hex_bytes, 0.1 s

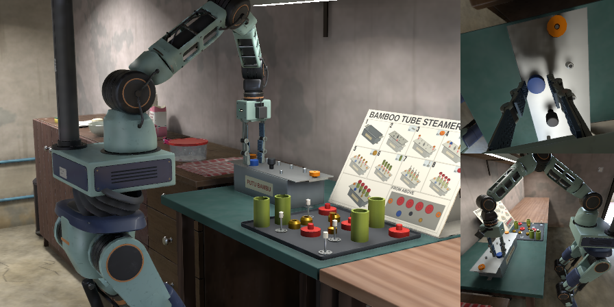R 70 385 2123, 0 100 -1, 83 1 56, 43. Base. Camera 1283, 0 17 98, 100 1 0

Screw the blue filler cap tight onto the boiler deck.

7FD7FA7FA7F3817554B05800800800
